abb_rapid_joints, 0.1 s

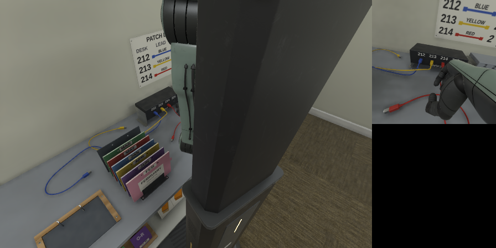R joints 52 -1 98 46 -92 -43, 434 -167 873, 0 45 -89, 100 6 3, 12, tips 22 33 129, 23 78 131, 8 52 90, -13 48 80. Torso joints 753. Base. Camera -260 237 1552, 63 -39 -67, -53 -85 0
MoveAbsJ [51.6,-0.8,98.0,45.6,-91.5,-42.8], vmax, fine, tool0;
g_MoveTo 12.3;
Set_thumb [22.2,33.5,129.0];
Set_index [23.5,77.7,130.6];
Set_middle [7.8,52.0,89.6];
Set_ring [-13.4,48.5,79.9];
Set_torso [753.1];
Set_base [0.0,0.0,0.0];

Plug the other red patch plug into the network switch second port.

MoveAbsJ [52.8,3.6,93.4,44.7,-88.7,-42.5], vmax, fine, tool0;
g_MoveTo 11.8;
Set_thumb [22.2,34.8,128.8];
Set_index [23.5,78.6,131.0];
Set_middle [7.7,51.7,89.8];
Set_ring [-13.4,48.5,80.1];
Set_base [-0.1,0.0,0.0];
